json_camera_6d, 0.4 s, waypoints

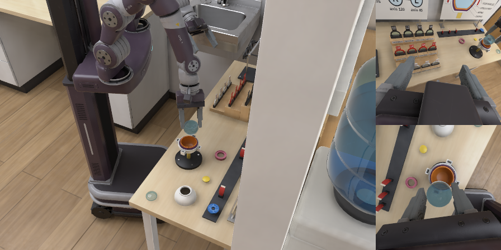R 12 -4 1332, 4 90 43, -99 8 -7, 52. L 73 -329 1561, 46 87 -16, -79 33 -51, 94. Base. Camera 1062, -1 -73 -68
{"right": {"position": [0.012, -0.004, 1.332], "rotation": [0.098, 0.427, -0.899, -0.994, 0.076, -0.072], "gripper": 0.052}, "left": {"position": [0.073, -0.329, 1.561], "rotation": [0.392, -0.360, -0.847, -0.794, 0.332, -0.508], "gripper": 0.094}, "base": [0.000, 0.000, 0.000]}

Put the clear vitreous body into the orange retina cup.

{"right": {"position": [0.003, 0.024, 1.316], "rotation": [0.013, 0.423, -0.906, -1.000, 0.009, -0.010], "gripper": 0.048}, "left": {"position": [0.073, -0.329, 1.561], "rotation": [0.388, -0.356, -0.850, -0.798, 0.331, -0.503], "gripper": 0.094}, "base": [0.000, 0.000, 0.000]}
